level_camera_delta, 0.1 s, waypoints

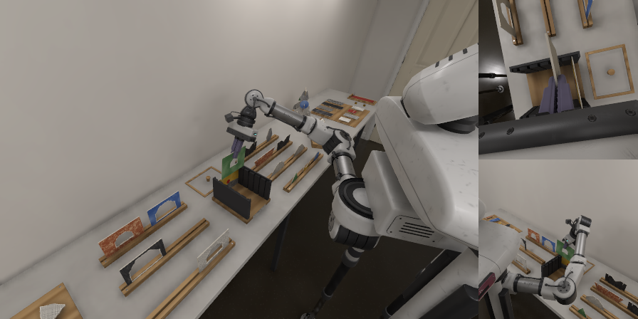R -4 516 722, -30 88 -36, -77 0 64, 2. Base. Camera 753, 2 60 80, 100 -3 0

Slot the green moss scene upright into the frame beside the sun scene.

R504514511500500500498 B500500500
